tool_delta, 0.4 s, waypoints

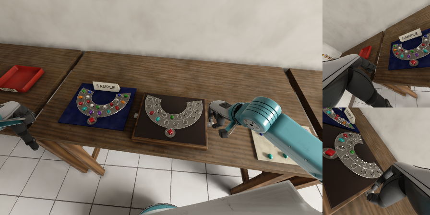R 197 510 314, 0 100 1, -30 -1 95, 4, tips 15 32 124, 16 58 126, 6 44 72. L -372 394 218, -1 100 1, 53 2 -85, 96, tips 15 12 123, 21 -106 124, 4 -106 125. Base. Head -12 53. Camera 593, 0 80 60, 100 0 0

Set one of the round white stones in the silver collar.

R570564501499501482497t500502500i500499500m500500500 L500500500500500500500 B500500500
